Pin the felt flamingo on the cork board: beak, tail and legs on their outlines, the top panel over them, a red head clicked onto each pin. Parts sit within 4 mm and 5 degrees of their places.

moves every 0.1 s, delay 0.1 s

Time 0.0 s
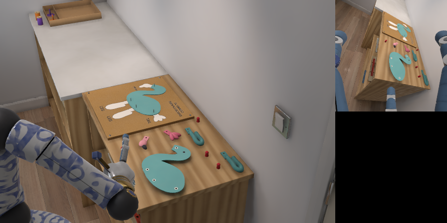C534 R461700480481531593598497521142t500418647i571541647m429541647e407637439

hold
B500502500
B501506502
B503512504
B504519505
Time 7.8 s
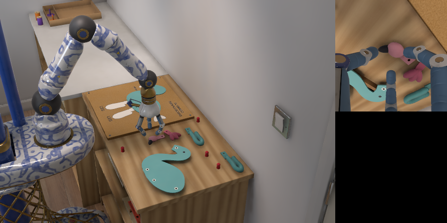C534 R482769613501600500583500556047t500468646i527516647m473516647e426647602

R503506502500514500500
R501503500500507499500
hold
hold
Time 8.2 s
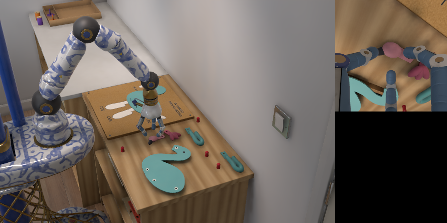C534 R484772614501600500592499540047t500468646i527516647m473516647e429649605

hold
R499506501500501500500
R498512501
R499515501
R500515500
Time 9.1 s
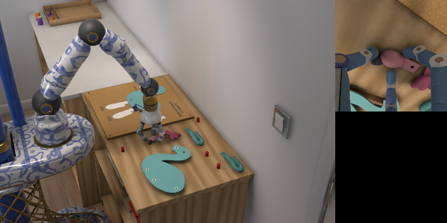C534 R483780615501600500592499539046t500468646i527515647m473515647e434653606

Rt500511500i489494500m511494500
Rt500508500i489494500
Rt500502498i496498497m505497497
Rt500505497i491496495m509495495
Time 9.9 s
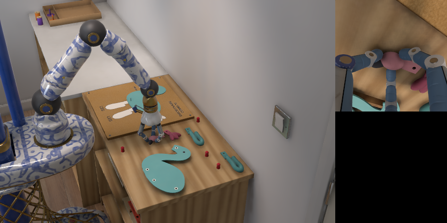C534 R483781615501600500592499539031t500476646i521511646m480512646e434653606

R500496500t500507498i489495496
R500491501t500506498i490496496m510494496
R500482503500501500500m509495496
R499476508500502500500t500505498i491497497m508496497
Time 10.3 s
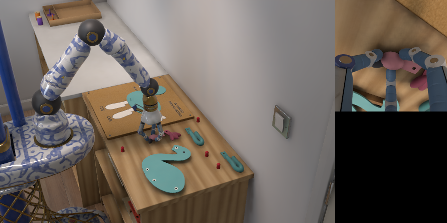C534 R483778615501600500592499539031t500476646i521511646m480511646e433652606

R498476523500505500500i492497497
R497479539500508500500
R496484552500511500500m508496497
R495487559500512500500
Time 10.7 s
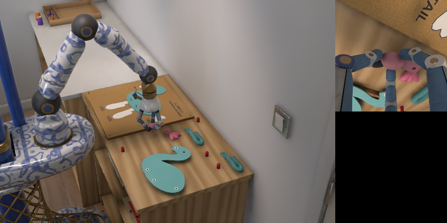C534 R482769626502600499595499531032t500476646i521511646m479512647e427649609

R495491563501513501500t500504499i493497498
R495493564501513501500
R495495564501513500500
R494497564500513500500m507496497
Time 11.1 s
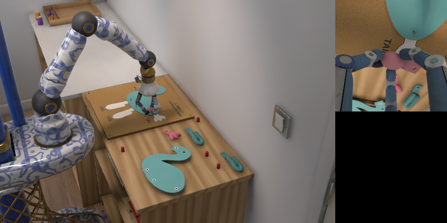C534 R480765652501600499599499513032t500476646i521512647m479512647e425650621

R494498564500513500500
R495499563501513500500
R494500564501513499500
R494502564501513499500
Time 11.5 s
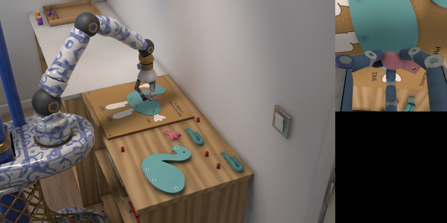C534 R477764679500600499600499494032t500476646i521511647m479511647e424657634

R494503564501513500500
R495504563501513500500
R495505562501512500500
R495507559501512499500
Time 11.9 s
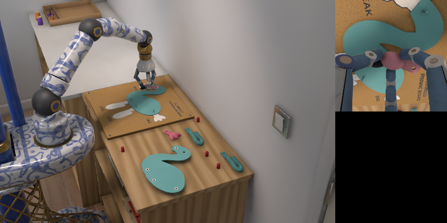C534 R475766705501600499597499475032t500476646i521511647m479511647e424668649

R496509550501513499500
R497509539501512500500
R498508526501509500500
R499507515501505500500
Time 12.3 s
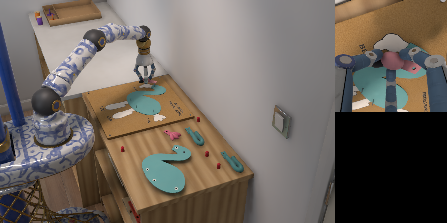C534 R473769725500600499591499459032t500476646i521511647m479511647e425686661

hold
R500501501500501500500
hold
hold
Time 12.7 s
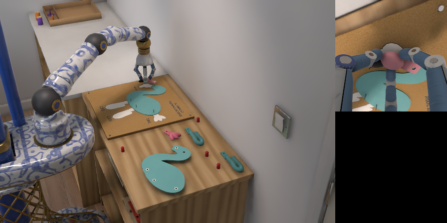C534 R472770727500600499589499455032t500476646i521511647m479511647e425691663

hold
hold
R501499500
hold
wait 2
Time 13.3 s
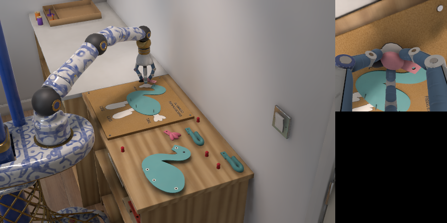C534 R473770727500600499590499455032t500476646i521511647m479511647e425692663

R502501499502500500500
R503503498504499500500
R502505498504499500500
R500506499502500500500
R500508500
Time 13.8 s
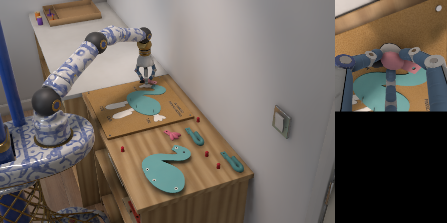C534 R474772727500600503590501456032t500476646i521511647m479511647e426689662

R500509500
R500508500
R500506499
R500505499
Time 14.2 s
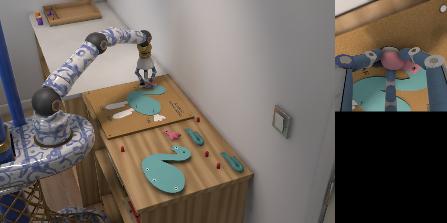C534 R473775727500600504590501456032t500475646i521511647m479511647e426690662

R500503500
hold
hold
R500500500
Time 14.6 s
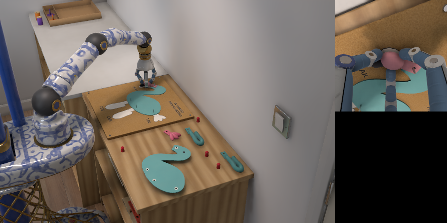C534 R473777727500600504590501456032t500475646i521511647m479511647e426691663

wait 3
Rt500503499i496499499m504499499
Rt500499500i499500500m501500500
Ri501500500m499500500
Rt500498500i502501500m499501500
Rt500498500m498501500
Rt500497500i502502500m498501500
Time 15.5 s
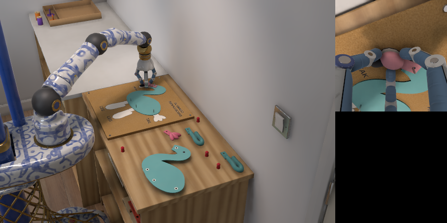C534 R473777727500600504590501456035t500474647i522512647m478512647e426691663

Rt500496500i505503500m495503500
Rt500496500i504503500
hold
hold
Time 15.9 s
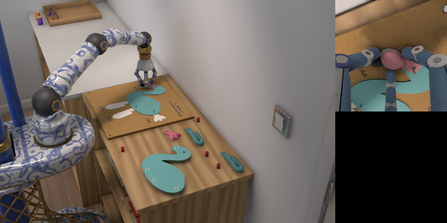C534 R473777727500600504590501456044t500470647i526514647m474514647e426691663

R500497500
R500491500
R502482496501500499500
R504474488503499498500
